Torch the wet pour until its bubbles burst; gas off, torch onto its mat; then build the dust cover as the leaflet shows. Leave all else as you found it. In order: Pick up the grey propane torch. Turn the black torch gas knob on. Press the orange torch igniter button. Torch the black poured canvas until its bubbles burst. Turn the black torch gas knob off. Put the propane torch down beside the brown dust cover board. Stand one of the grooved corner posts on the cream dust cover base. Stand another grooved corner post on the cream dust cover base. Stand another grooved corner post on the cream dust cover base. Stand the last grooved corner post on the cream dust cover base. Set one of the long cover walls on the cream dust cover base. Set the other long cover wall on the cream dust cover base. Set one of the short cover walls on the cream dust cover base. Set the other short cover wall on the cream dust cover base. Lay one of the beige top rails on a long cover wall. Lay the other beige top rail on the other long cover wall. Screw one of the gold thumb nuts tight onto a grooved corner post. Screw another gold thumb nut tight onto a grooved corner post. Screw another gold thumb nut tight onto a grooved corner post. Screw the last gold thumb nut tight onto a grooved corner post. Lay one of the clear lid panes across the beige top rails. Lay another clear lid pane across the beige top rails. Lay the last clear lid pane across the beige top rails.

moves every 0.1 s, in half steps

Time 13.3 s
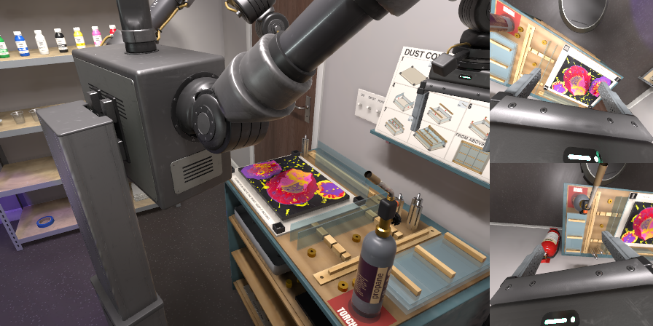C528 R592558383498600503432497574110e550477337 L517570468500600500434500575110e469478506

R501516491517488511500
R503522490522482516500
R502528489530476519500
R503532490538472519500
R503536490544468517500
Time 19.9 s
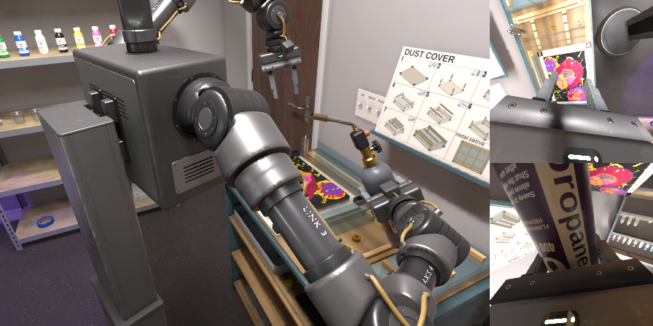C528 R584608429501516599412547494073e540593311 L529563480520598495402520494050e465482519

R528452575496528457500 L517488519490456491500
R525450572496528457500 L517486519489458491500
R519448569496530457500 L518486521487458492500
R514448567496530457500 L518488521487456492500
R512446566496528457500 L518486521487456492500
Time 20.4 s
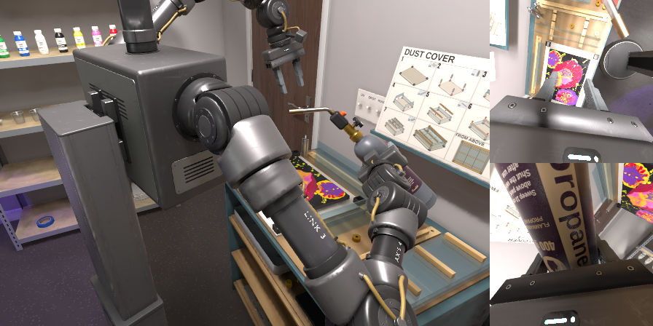C528 R590596447533514593437577511073e543604325 L535560485530595494414524454050e463485524

R509446563496526457500 L517486519487458492500
R506446561496528457500 L517486519485458493500
R502446556496528457500 L518486521485456493500
R495446554496528457500 L516486522485456493500e491504511
R491446554496528457500 L516486522484458491500e491504511
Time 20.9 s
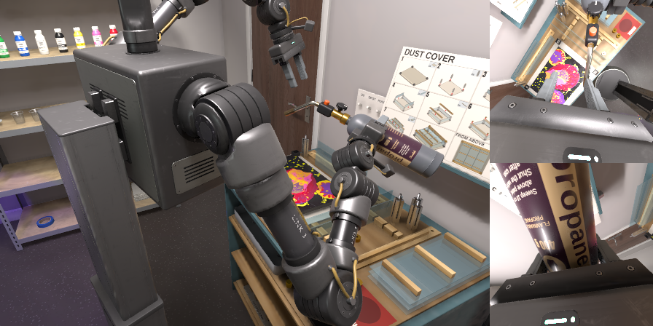C528 R592584461559499580475595519073e535624353 L541557491538592495441520422050e462487528

R488444551496528457500 L515486520482458491500
R483442548496526457500 L515486520482458491500
R479444545496526457500 L518486521482458491500
R476444542496528457500 L518486521482460491500
R473442539496528457500 L519486519480460492500
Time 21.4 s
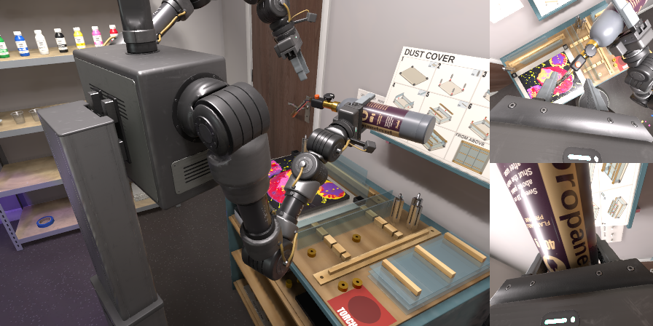C528 R589571471574476563517597516073e510634391 L546553496547588496476508403050e461490531

R468442536496528457500 L519486519480458492500
R467442532497526459500e465486558 L517486519480458492500
R467448528496522463500e496490531 L515486518480462492500
R470454523495518468500e519494513 L514486516482466491500
R477464518495514474500e527496506 L513490513485472493500
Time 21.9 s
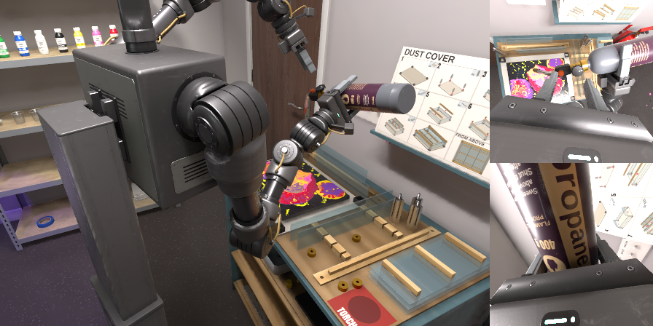C528 R582559478575453547551586506073e501632405 L551550502554584498511491401050e460493534

R484470514495512479500e521496506 L510492509488478496500
R489476510495508485500e513498506 L506494506492486496500
R489482506497504491500e506498504
Re504500501 L497498499499498498500
hold
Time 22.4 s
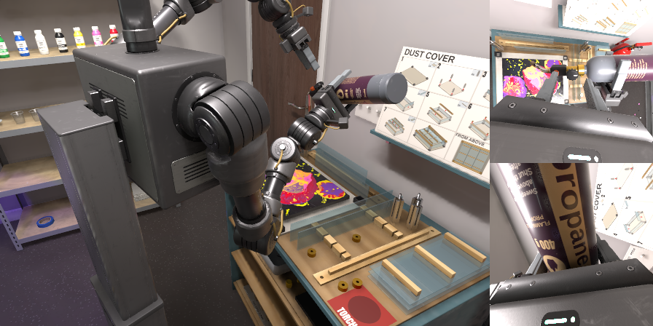C528 R579556480572446543559581502073e504631407 L552549503556583499519485403050e460493535

R498494501496500499500 L497498499
hold
hold
hold
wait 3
R497494499 L495496498
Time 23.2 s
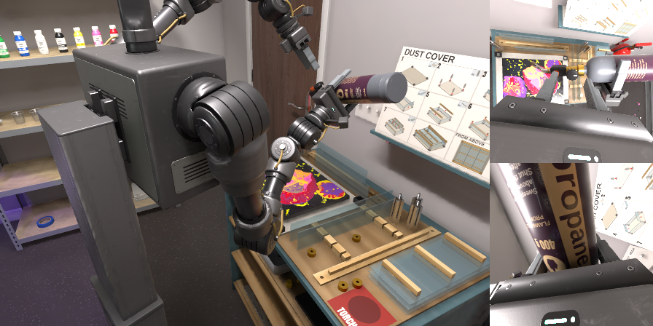C528 R579555480573447544559581501073e504631407 L552549503556583499519486403050e460494535

hold
L495498498
hold
hold
R498494501 L499506498500498500496
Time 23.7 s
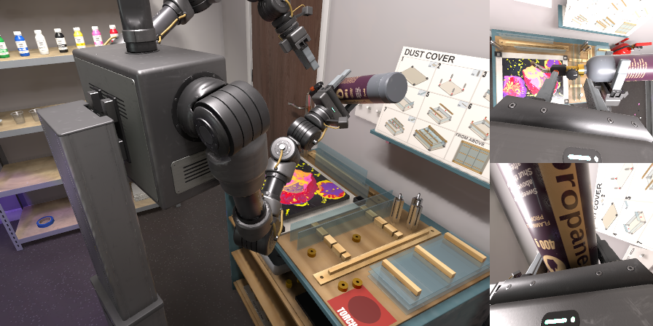C528 R579555480573447544559581501073e504631407 L552549503556583499519486403050e460493535

L502516495498498501500
L508530491498498501500
L511538490498496501500
L512540492498496501500
L513538494498496501500
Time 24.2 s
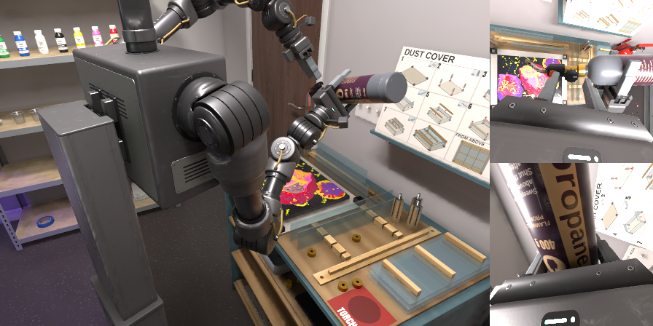C528 R579555480573447544559581501073e503631407 L554557501556583499522484404046e464498535

L511530494
L509522497
L508514497499500498500
L504508499499500498476
hold
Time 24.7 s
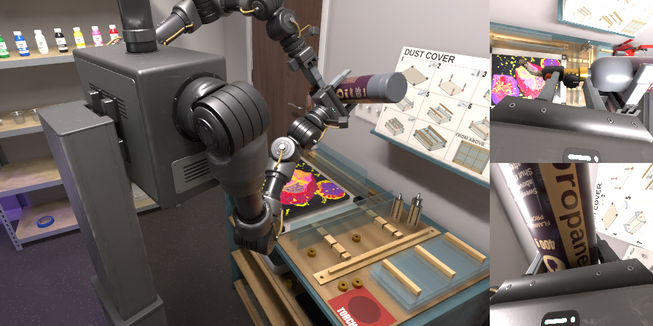C528 R579555480573447544559581501073e503631407 L558563501556583499523483404046e467502535

L497500499
hold
hold
hold
L497498499496494501500
L498498501477466501490
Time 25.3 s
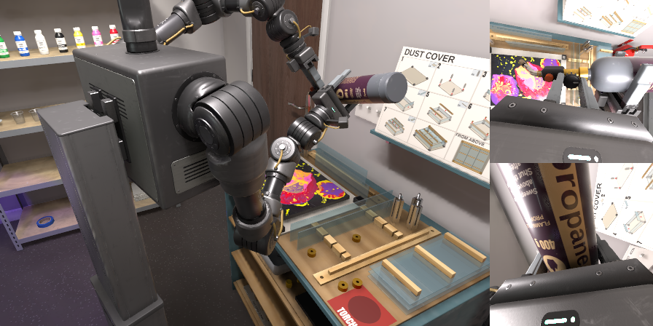C528 R579555480573447544559581501073e504631407 L558563501556583499524483405029e467502535

L498498501454432501500
L498498501441412501500e506520506
L498500501437404502500
L497498499436402503500
L497500499436402503500
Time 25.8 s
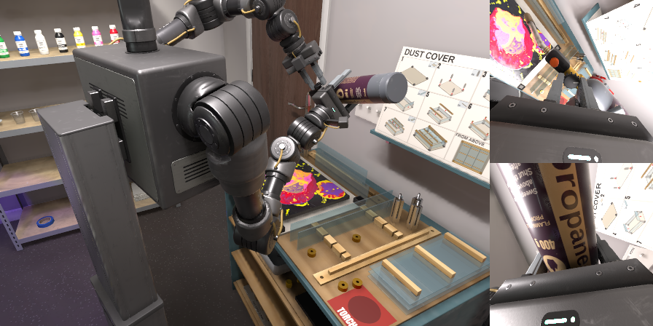C528 R579555480573447544558581501073e503631407 L558563501556583499577447464029e469508537

L497500499436404503500e504508499
L497500499440410504510e501494496
R496492499 L497498499463442502509
L497498497486478503500
L497500497
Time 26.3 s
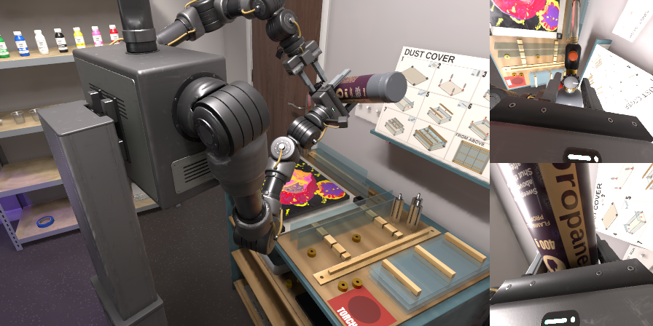C528 R579555480573447544559581501073e503631407 L558563501556583499578448535038e470509537

L496498499500500500534
L492492501
L485486501502498495500
R499494503494500502500e508500499 L479490505506488479500
R502492506494498506500e518498502 L472498512509476463500
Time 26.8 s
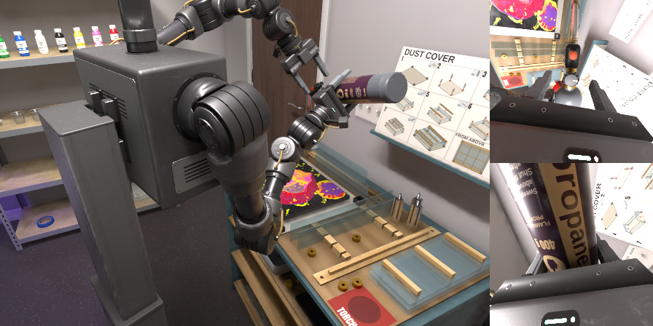C528 R579555480573448544558581500073e504631407 L556562501561579503573442537072e467509539

R506490513490496514500e528492514 L471504520509466453500e479502520
R512488521484494522500e534484526 L475508525512458447500e499468484
R517490526479494530500e544474542 L484506527515458451500e530434433
R520490527478492535500e547466556 L493502523521460455500e562420379
R518490523480492534500e531462567 L503502522525464462500e584436343
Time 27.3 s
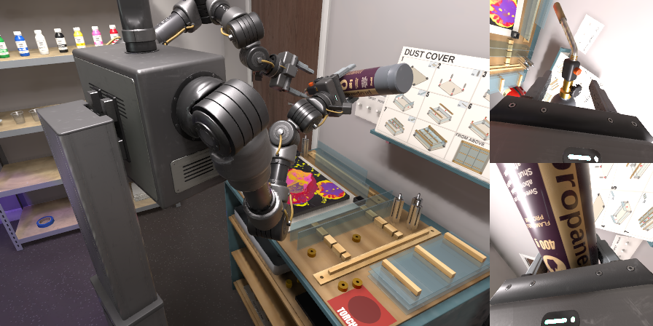C528 R583554486579472554538592492073e513626415 L550564508582545536526415545072e471499529

R515488518482494529500e523460566 L510502524525470468500e585464327
R507490515487496519500e518468547 L523500530518480479500e556488379
R500492513491498510500e515480525 L532502533509488489480e522508454
Re508492512 L529506530503494497500
L520508523502498499460
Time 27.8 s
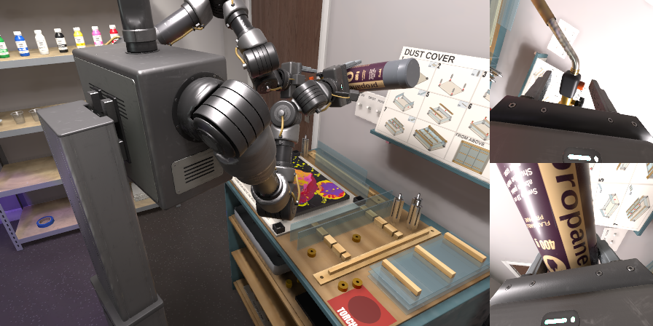C528 R585553490580490559523596485073e518619425 L557565515581525553505407536071e483496507

L510504509500500500460
L502498499500500500460
L499498492500500500460
L499496496500500500490
L497498499500500500490
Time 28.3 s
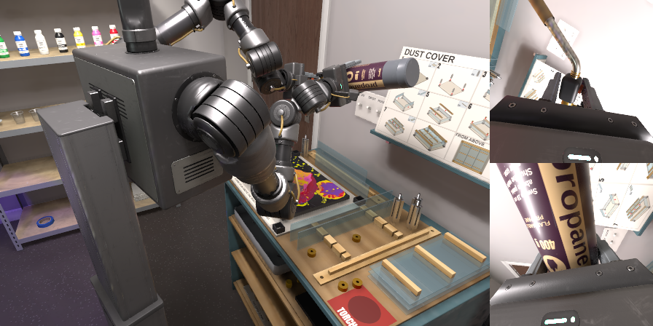C528 R586553489580490559523596485073e518619425 L559566516581525553506407536039e483497508

L497498503500500500490
L496498501
hold
hold
hold
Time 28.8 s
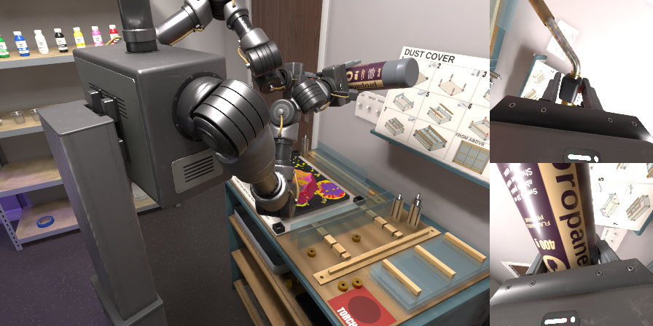C528 R585553490580490559523596485073e517619425 L559566517581525553506407535039e483497508

R497496499497498499500
hold
hold
L497498499500500500528
hold
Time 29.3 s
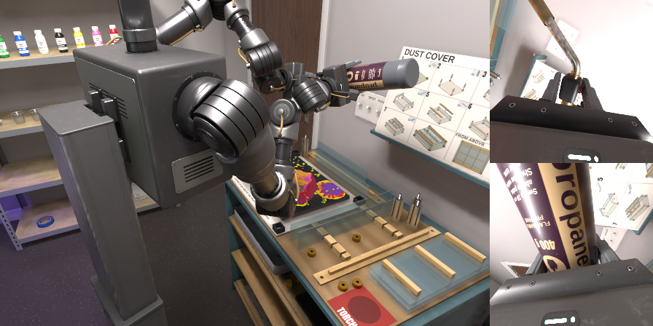C528 R586553490580491559522596485073e518618426 L559566517581525554505407535038e483497508

hold
hold
R497494499
hold
hold
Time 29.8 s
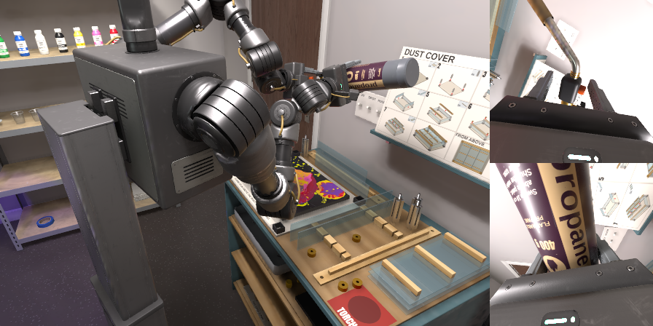C528 R585553490580490560523596485073e518619425 L559566517581525554506407535066e483497508

L492496496
L487494492
L478492484
R499496498 L470490479e502478463
R504500492497502499500 L462484475498502501500e495460447
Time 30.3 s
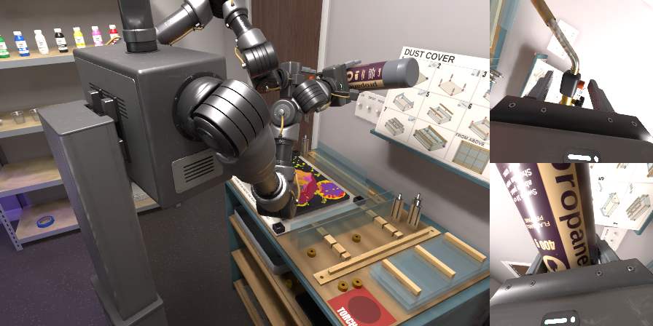C528 R586553490580490560523596485073e518619425 L555565514581525553506407535066e483495504

R511504483 L459478472498504505500e481448451
R521514470498502501500 L459470472496508512500e459442491
R535524459498504501500 L466464474493512517500e439442538
R550534447498506501500 L475458481491518524500
R561544437498506501500 L483454487489522529500
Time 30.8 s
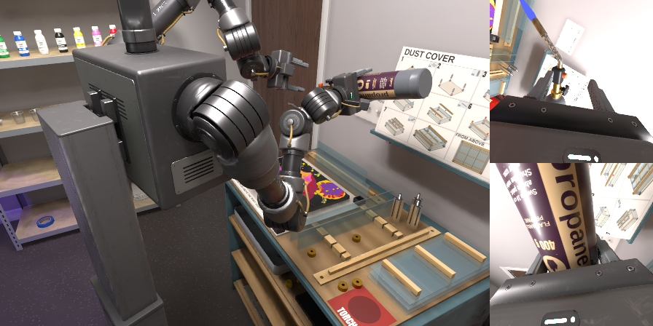C528 R593559481582491557521597485073e524623414 L546557507581537545520410539066e471480507

R572552425499506503500 L492452488488526534500
R577554417499508503500 L500458487487530536500
R582556411499508503500 L507468485487530536500
R583558408499508503500 L512480485486530534500
R580558412497508503500 L517492488486530532500
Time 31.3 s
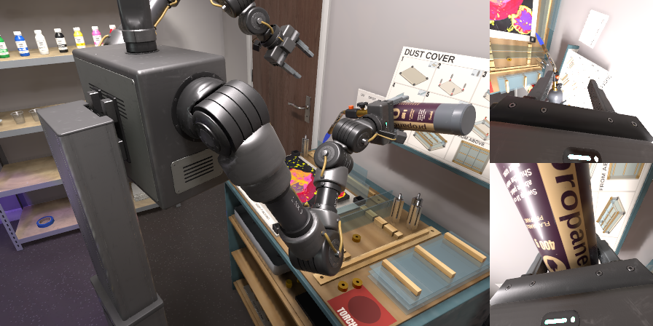C528 R614575461585494552516598485073e538625380 L547548504573566519556427538066e453478527

R580556412497510503500 L521500493488528532500e503514514
R578554414497510503500 L517504494490522527500
R578554414499510503500 L511504496491518522500
R572550419499508503500 L504504494494512515500
R565546425497508503500 L501500497497506510500
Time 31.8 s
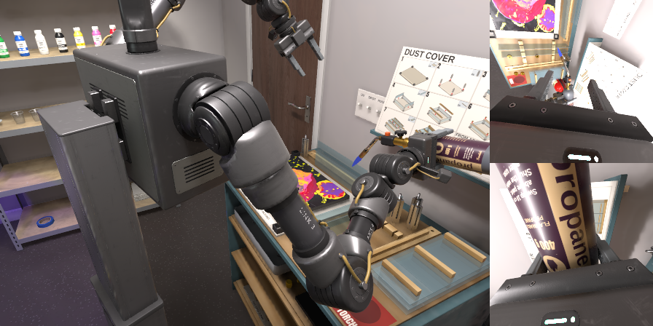C528 R636591439589497546511598485073e542621357 L552549503557582500578445531066e455481528

R553536438 L497498499
R540526450498506501500 L496498501
R526514466
R513506483
R504498492
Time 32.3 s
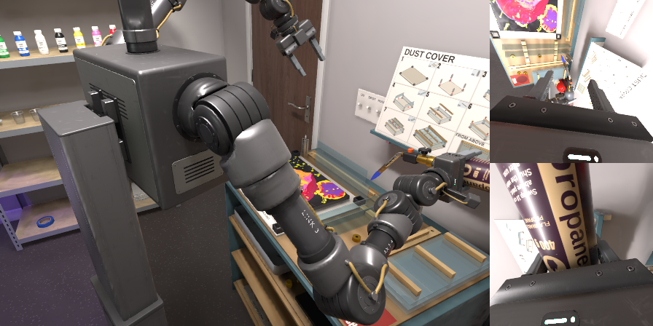C528 R646599427590499543508598485073e544618350 L552549503556583499579447531066e456481528

R499494496497502499500
hold
hold
hold
hold
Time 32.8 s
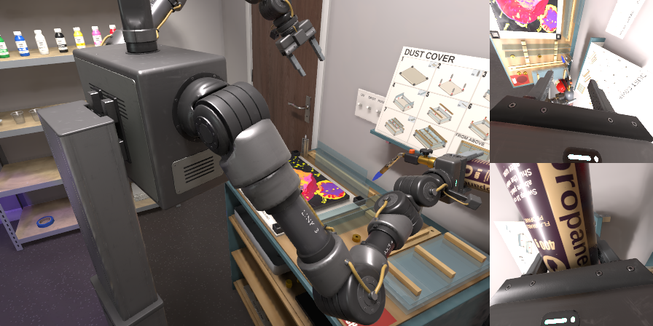C528 R647599427591499542508598485073e544618350 L552549503556583499579447531066e456481528

R497492503 L494500502
hold
hold
hold
hold
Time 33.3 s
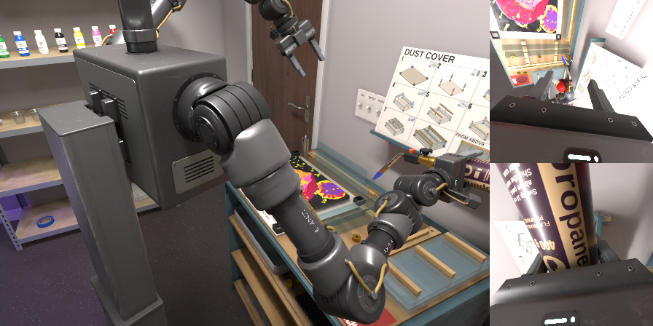C528 R647599427591499542508598485073e544618350 L552549503556583499579447531066e456482528

Re511490488
R496492501e526472472
R496492501e538456462
Re541450461
R496496499e540448463
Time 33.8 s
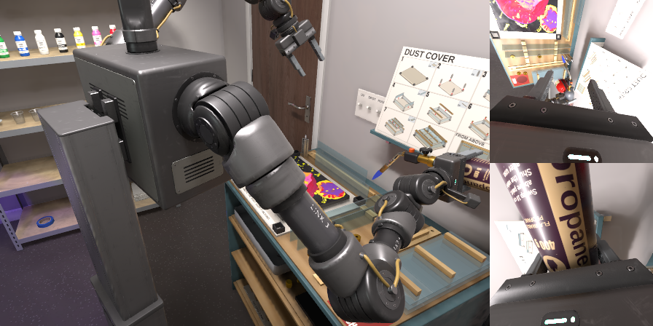C528 R647599427591499542508599485073e550611344 L552549503556583499579447531066e456482528

Re540448469
Re540446474
Re539446478
Re537448483
R497498503e529460492
